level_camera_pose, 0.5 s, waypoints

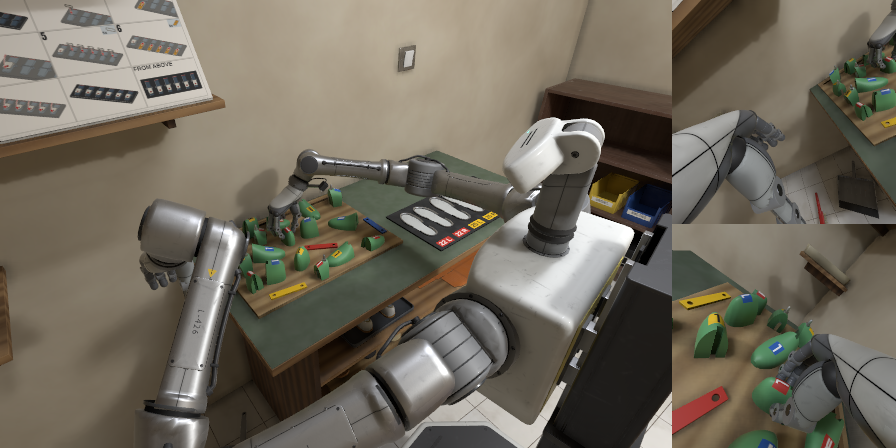R -175 710 1022, 0 100 0, -84 0 -55, 26, tips 15 29 134, 26 70 135, 7 72 135, -11 43 68. L -302 512 541, 0 100 0, 70 0 -71, 104, tips 9 10 133, 25 -112 135, 7 -113 135, -11 -113 131. Base. Camera 761, -1 56 83, 100 3 0
R456678506500600500416500445026t500500500i500500500m500500500r500500500 L425628385500600500570500429104t500500500i500500500m500500500r500500500 B500500500

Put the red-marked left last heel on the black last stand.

R474656507500600500417500445011t502525492i498487496m499488495r500501495
